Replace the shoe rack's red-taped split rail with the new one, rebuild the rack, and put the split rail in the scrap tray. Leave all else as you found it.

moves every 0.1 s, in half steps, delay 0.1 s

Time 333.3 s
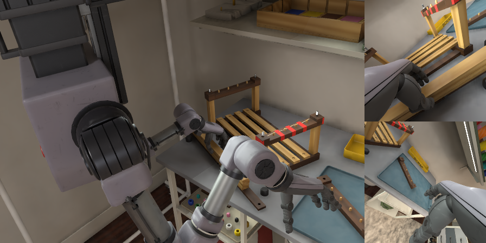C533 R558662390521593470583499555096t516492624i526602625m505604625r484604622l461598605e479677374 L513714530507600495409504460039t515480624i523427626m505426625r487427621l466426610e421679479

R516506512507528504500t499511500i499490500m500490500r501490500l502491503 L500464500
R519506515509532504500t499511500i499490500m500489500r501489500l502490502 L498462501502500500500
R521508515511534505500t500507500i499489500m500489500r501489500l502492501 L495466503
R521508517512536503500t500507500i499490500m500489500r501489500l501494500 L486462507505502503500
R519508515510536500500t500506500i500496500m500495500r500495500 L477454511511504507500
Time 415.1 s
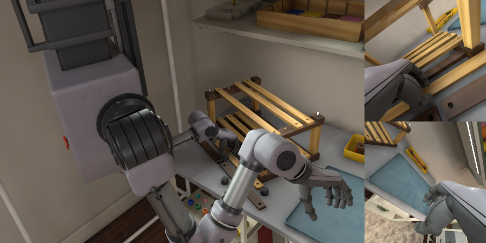C533 R569662394521593470582500557052t515513625i524580626m505580626r486580622l465581610e491676378 L526725531508600494409505458020t516470624i522437625m505434624r488436622l469438610e433679480

Lt500504500i500497500m500499500
Li500497500m500498500r500498500l500498500
Lt500503500i500495500m500497500r500497500l499497500
Lr500497500
Li500495501m500498500r500497501
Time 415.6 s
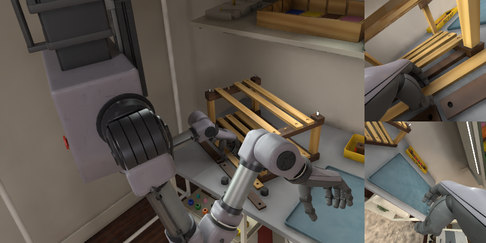C533 R569662394521593470582500557052t515513625i524580626m505580626r486580622l465581610e491676378 L526725531508600494409505458027t516475624i522435624m505431624r488434621l468435610e433679480

Li500495501r500497501
L498508498i500494501
L498512498i500495501m500501500
L498512498i500499501m500502500r500497501
L496510499i500502500
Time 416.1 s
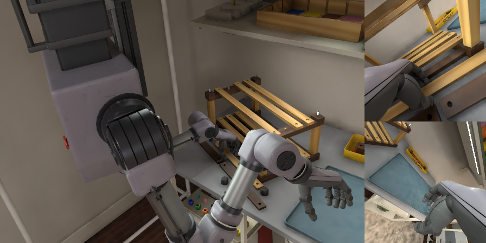C533 R569662394521593470582500557052t515513625i524580626m505580626r486580622l465581610e491676378 L526725531508600495409505458031t516476624i523429625m505431623r487431622l468434610e433679480

L495512497i500503500m500501501r500501500
hold
hold
L497506497m500501501
L497504497
L495504497
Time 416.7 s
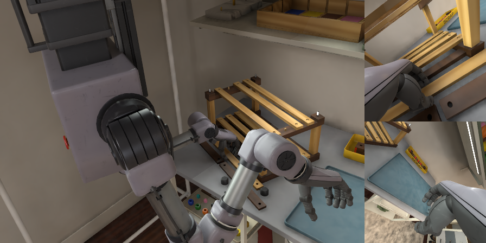C533 R569662394521593470582500557052t515513625i524580626m505580626r486580622l465581610e491676378 L526725531509599495409506458030t515476624i522432625m505431624r487432622l468434610e432679480

L493504494
L491506494
L491506494
L493506496
L495504497
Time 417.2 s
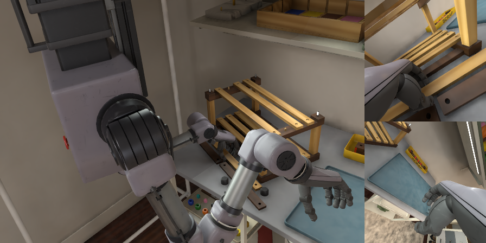C533 R569662394521593470582500557052t515513625i524580626m505580626r486580622l465581610e491676378 L524726530508600494409504458029t516476624i522432625m505432625r487432622l468434610e431679479

L494502499
L496502499
L498502500m500501499
hold
hold
L498502500500498502500
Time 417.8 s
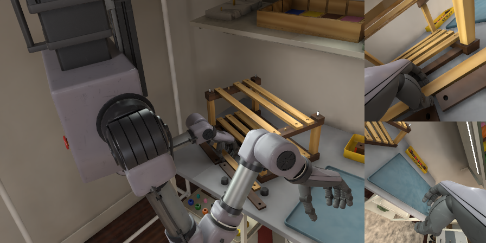C533 R569662394521593470582500557052t515513625i524580626m505580626r486580622l465581610e491676378 L523727530507600494409504458029t516476624i522432625m505432624r487432622l468434610e430679479

Lt499501500
L498502498500500502500
L498502498497500503500i500502500m500498501r500503499l501503500
Li499505500r501506499l501504500
Li499506500
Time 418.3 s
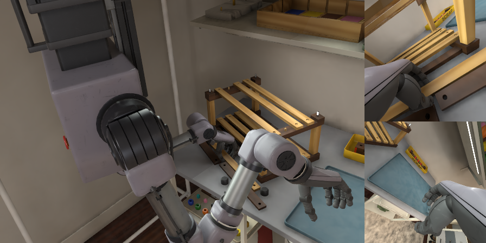C533 R569662394521593470582500557052t515513625i524580626m505580626r486580622l465581610e491676378 L523727529505600493410501457029t515476624i522432626m505431625r487433622l468435610e431679479

Li500503500r500501500l500501500
Lt501489498i500503499m500501500r500501500
Lt502479495i499507497m500504499r500501500
Lt503473492i499511496m500506498r500503499
Li499513496r500505498
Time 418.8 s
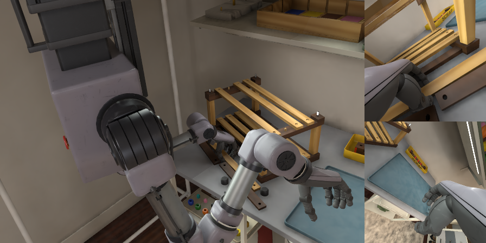C533 R569662394521593470582500557052t515513625i524580626m505580626r486580622l465581610e491676378 L523727529505600493410501457026t515474624i522434625m505433624r488434622l469437610e431679479

Li499515496m500505499l500501500
Li499515495
L500498500
L500492500r500504499
L500482500
L500472500
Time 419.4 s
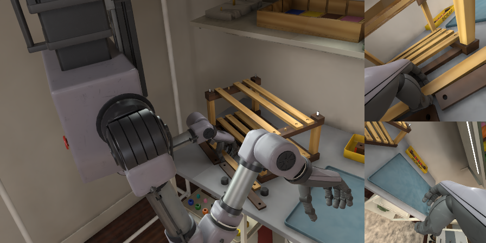C533 R569662394521593470582500557052t515513625i524580626m505580626r486580622l465581610e491676378 L523726529505600492410501457025t515474624i522434625m505434625r488434622l469438610e431679479

L498460500
L498450502
L497432505
L496412509
L495400513
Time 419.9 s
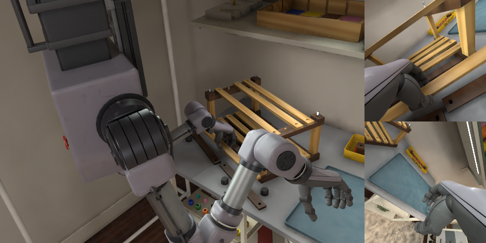C533 R569662394521593470582500557052t515513625i524580626m505580626r486580622l465581610e491676378 L522712530505600493410502457025t515474624i522434625m505434625r488434622l469438610e432679478

L495394513
L495390513
L495392513
L495390513
L497392514
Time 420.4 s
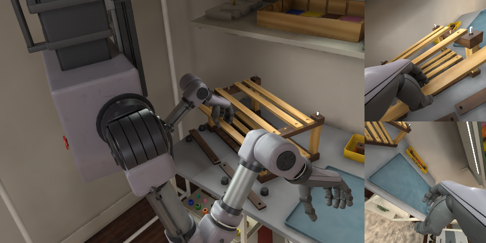C533 R569662394521593470582500557052t515513625i524580626m505580626r486580622l465581610e491676378 L520683533505600493410502457025t515474624i522434625m505434625r488434622l469438610e440678485

L507402514
L521416517
L548446521
L574478525
L591502531500502500500
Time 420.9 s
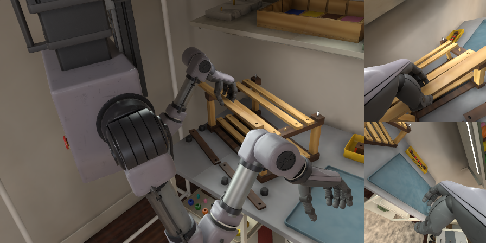C533 R569662394521593470582500557052t515513625i524580626m505580626r486580622l465581610e491676378 L527663538505600492410501457025t515474624i522434625m505434625r488434622l469438610e456672496

L596516536
L591528543
L584534544502500498500
L563536537
L545532527t501476493
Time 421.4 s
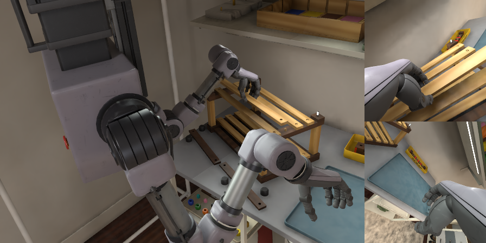C533 R569662394521593470582500557052t515513625i524580626m505580626r486580622l465581610e491676378 L551669548504600492409501458025t515474624i522434625m505434625r488434622l469438610e469664502

L522524513
L509518506
L502512500
hold
hold
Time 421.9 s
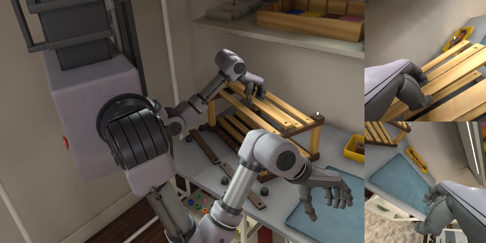C533 R569662394521593470582500557052t515513625i524580626m505580626r486580622l465581610e491676378 L555674551505600493409502458025t514474624i522435625m505434625r488434622l469438610e471662504

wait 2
L500502500
L500504500500500502500t503476492i499514496r500505498
L500508500
L500510500500500502500
L498514500
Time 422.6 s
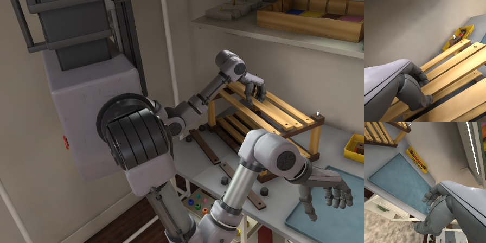C533 R569662394521593470582500557052t515513625i524580626m505580626r486580622l465581610e491676378 L555675551504600493409501458025t515474624i522434626m505434625r488434621l469438610e471662504

L500516500500500502500
L500516500
L500514500
L500510500
hold
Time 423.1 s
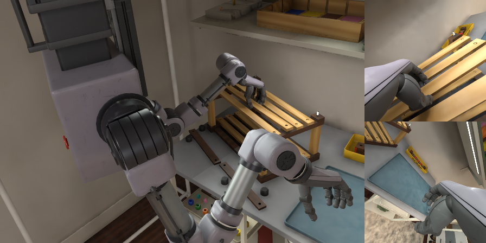C533 R569662394521593470582500557052t515513625i524580626m505580626r486580622l465581610e491676378 L555678551503600493409500458025t515474624i522435625m505434625r488434621l469438610e470663503

Lr500503499
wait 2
L498502498
L497496497
L497498497502502500500
L498498498
L498500498502502500500
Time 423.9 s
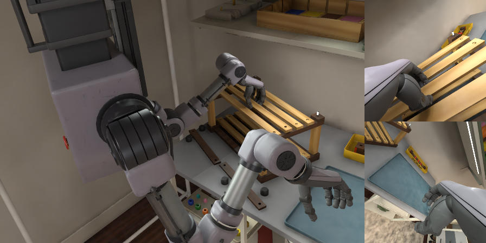C533 R569662394521593470582500557052t515513625i524580626m505580626r486580622l465581610e491676378 L555678550503600493409500459025t515474624i522434626m505434625r488434621l469438610e470663503

L498500498
L500500498
L502500500
L504500501500498502500
L506500501
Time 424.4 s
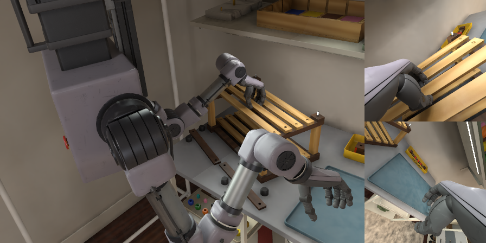C533 R569662394521593470582500557052t515513625i524580626m505580626r486580622l465581610e491676378 L555678550503600494409500459025t515474624i522434626m505434625r488434621l469438610e470663503

L503498503500498500500
L502498502
L502500502
L500500502
L498500502
L496500501502502500500
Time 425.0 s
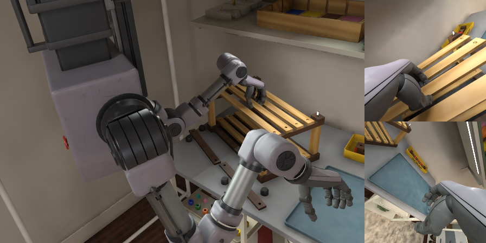C533 R569662394521593470582500557052t515513625i524580626m505580626r486580622l465581610e491676378 L555678550502600494409499458025t514474624i522434626m505434625r488434621l469438610e471663503

L496500499
L497500497500502500500
hold
L500500498500500500500
L502500498
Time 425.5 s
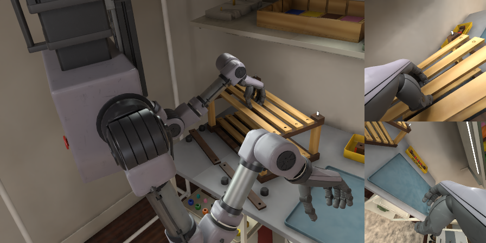C533 R569662394521593470582500557052t515513625i524580626m505580626r486580622l465581610e491676378 L554678550502600494409500459025t515473624i522434626m505433625r487434621l469438610e470663503

L504502501500498500500
hold
L500500500502500500500
L500502500
L500502500
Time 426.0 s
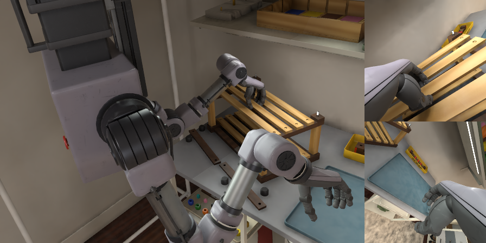C533 R569662394521593470582500557052t515513625i524580626m505580626r486580622l465581610e491676378 L555678550502600495409500458025t514474624i522434626m505433625r487434621l469438610e471663502

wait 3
Lt504476492m500506498
L500502500
L500502500498500500500
L500504500
hold
L500504500498500502500
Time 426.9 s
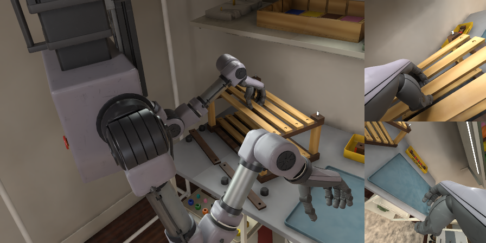C533 R569662394521593470582500557052t515513625i524580626m505580626r486580622l465581610e491676378 L555679550503600494409500459025t515474624i522434626m505434625r488434621l469438610e470663503

hold
hold
hold
Lt501487497i499507498m500503499r500501500
Lt500501500i500501500m500499500r500501500
Li500499500r500499500l500499500
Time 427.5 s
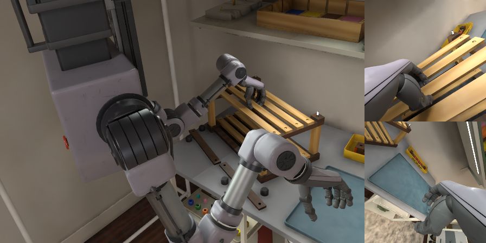C533 R569662394521593470582500557052t515513625i524580626m505580626r486580622l465581610e491676378 L555679550503600494409500459025t515474624i522434626m505434625r487434621l469438610e470663503

hold
L498504500t500499500i500499500m500498501r500498500l500498500
Lt500500499i500498500m500497501r500498500l500498500
Lt500502500i500497500m500495501r500497500l499496500
Lm500494500
Lm500493500
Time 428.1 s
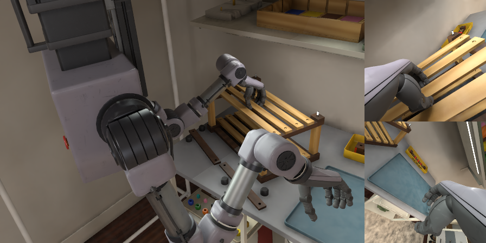C533 R569662394521593470582500557052t515513625i524580626m505580626r486580622l465581610e491676378 L555679550503600494409500459030t515477624i522431626m505433624r487431621l468435610e470663503

hold
Lm500493502
Lm500493502
L500500500500500500500i500499500m500492503
L500498500m500491503
L500494500
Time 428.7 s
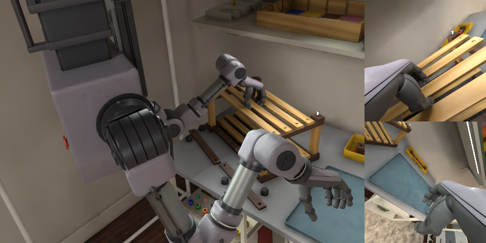C533 R569662394521593470582500557052t515513625i524580626m505580626r486580622l465581610e491676378 L554679550503600494409500458034t515478624i523430626m505430624r487430621l468433610e470663503

L502488500
L502480500t500501500m500494501r500499500
L502472500m500497500
L500470500i500498500m500503499r500499500l499497500
L500474500i500499500m500506499r500499500l499494500
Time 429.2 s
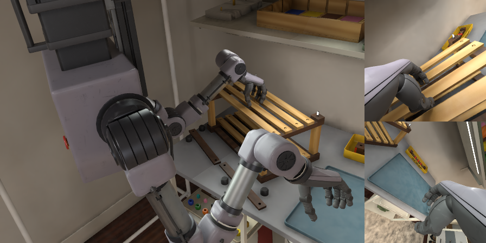C533 R569662394521593470582500557052t515513625i524580626m505580626r486580622l465581610e491676378 L555674550503600494409500459038t515479624i523429626m505422626r487429621l468433610e471662503

L500482500t500499500
L500490500
L500496500
hold
hold
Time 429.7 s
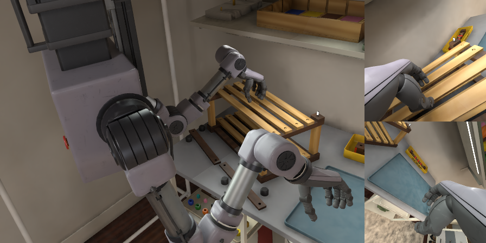C533 R569662394521593470582500557052t515513625i524580626m505580626r486580622l465581610e491676378 L555670550503600494409500459035t515478624i523428626m505428625r487428621l467427610e473661504

hold
Lt500501500i500498500m500501500
Lt500508502i501490502m500508496r500505498l500501500
Lt500520502i502479502m500522479r501519487l503515495
Lt500528499i502473499m500527459r502530467l506530481
Lt500525497i502479497m500519459r501526454l506532463
Li501488497m500507475r500511461l503519459
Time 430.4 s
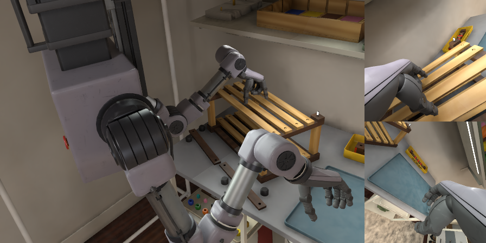C533 R569662394521593470582500557052t515513625i524580626m505580626r486580622l465581610e491676378 L555670550503600494409500459057t515501625i525403627m505455594r489455598l471451598e473661504

Lm500500488r500502481l501506473
Lr500501494l500500488
Lt501501500r500500497l500500495
Lm500500499r500499497l500499497
Rt499498500i500502500m500497499
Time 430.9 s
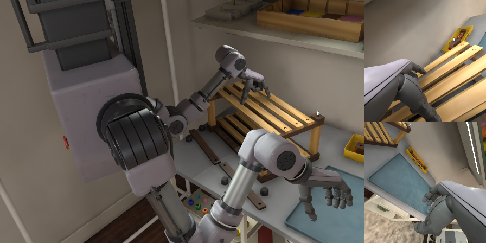C533 R569662394521593470582500557052t515513625i524580626m505580626r486580622l465581610e491676378 L555670550503600494409500459071t515512623i526395625m505456575r489461568l473463561e473661504

Rt500492501i501510501m500483491r501491498l501496500
Rt500483500i502518500m500471475r502473483l505478495
Rt500479499i502520499m500469458r503461459l508459476
Rt500483498i501514498m500481463r502471454l507463458
Rm500493479r500488467l503481460
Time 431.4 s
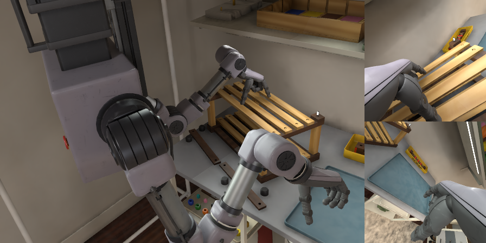C533 R569662394521593470582500557065t515494625i525601626m505547591r489544593l472547595e491676378 L555670550503600494409500459072t515512623i526395625m505457574r489460566l473462560e473661504

Rm500498493l500497475
Ri500501500m500500495r500499494
Rr500501495l500500496
Rm500500497l500500498
Rr500501498
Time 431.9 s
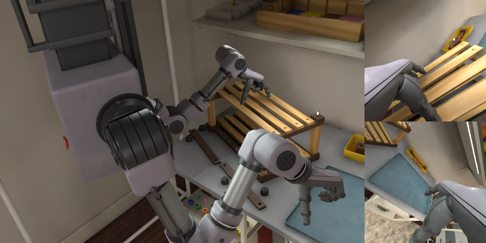C533 R569662394521593470582500557071t515488623i526605625m505544575r489540567l473537561e491676378 L555670550503600494409500459072t515512623i526395625m505457574r489460566l473462560e473661504

hold
B496503500
B489509500
B480517501
B470524501
B462531501
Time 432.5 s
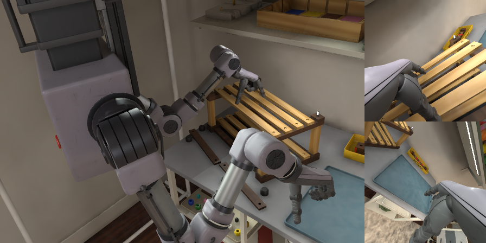C533 R562662396521593470582500557071t515488623i526605625m505543575r489540566l473537560e486676379 L547670552503600494409500458072t515512623i526395625m505457574r489460566l473462560e468661506

B456536501
B452539502
B450541502
B449542502
B450541502
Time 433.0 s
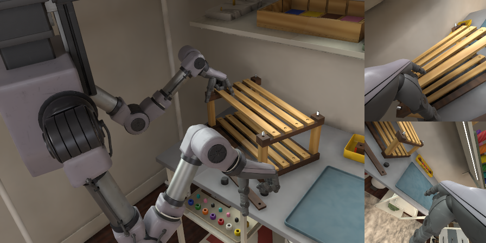C533 R531662405521593470582500558071t515488623i526605625m505543575r489540566l473537560e457676387 L516670561503600494409500458072t515512623i526395625m505457574r489460566l473462560e438661513

B453539502
B458534501
B464529501
B471524501
B480517501
